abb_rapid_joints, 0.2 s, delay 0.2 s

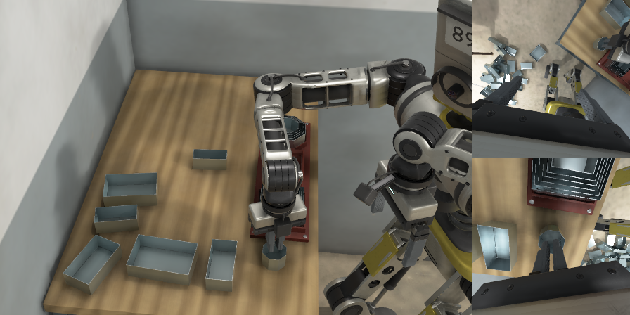R joints 83 18 -84 98 -96 95 -12, 411 -18 60, 0 0 -100, -100 -1 0, 8. L joints -9 137 47 119 -35 88 -127, 283 191 303, 0 0 -100, 0 -100 0, 110. Torso joints 376. Base. Camera 709 742 1065, -19 -71 -68, -97 26 1
T_ROB_R: MoveAbsJ [82.9,18.1,-83.7,97.7,-96.1,94.8,-11.9], vmax, fine, tool0;
T_ROB_R: g_MoveTo 8.2;
T_ROB_L: MoveAbsJ [-9.2,137.1,46.5,119.4,-35.3,88.5,-127.1], vmax, fine, tool0;
T_ROB_L: g_MoveTo 110.0;
Set_torso [376.3];
Set_base [0.0,0.0,0.0];

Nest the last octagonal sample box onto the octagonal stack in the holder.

T_ROB_R: MoveAbsJ [80.3,18.5,-85.5,97.5,-98.8,92.1,-12.5], vmax, fine, tool0;
T_ROB_R: g_MoveTo 36.2;
T_ROB_L: MoveAbsJ [-9.2,137.1,46.5,119.4,-35.3,88.5,-127.2], vmax, fine, tool0;
